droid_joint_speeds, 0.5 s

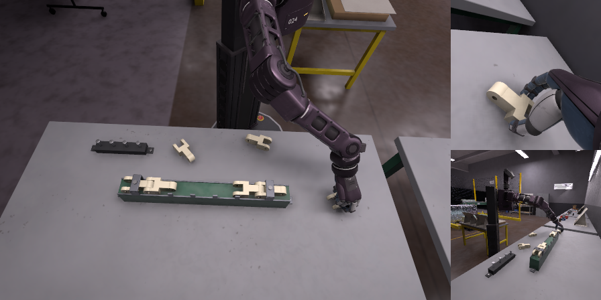R joints 84 38 -117 74 -131 44 -97, 621 -239 26, 0 0 -100, 96 -30 0, 41, tips 13 11 105, 20 65 105, 5 65 105, -8 34 56, -18 33 50. Torso joints 718. Base. Camera 596 -697 739, -39 34 -86, 62 79 3

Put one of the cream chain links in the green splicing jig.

[0.00, 0.00, 0.00, 0.00, 0.00, 0.00, 0.00, 0.72, 0.003, 0.041, -0.009, -0.002, -0.018, -0.003, 0.000, -0.016, -0.004, 0.000, 0.000, -0.006, 0.001, 0.000, -0.004, 0.000, 0.000, 0.000, 0.000]
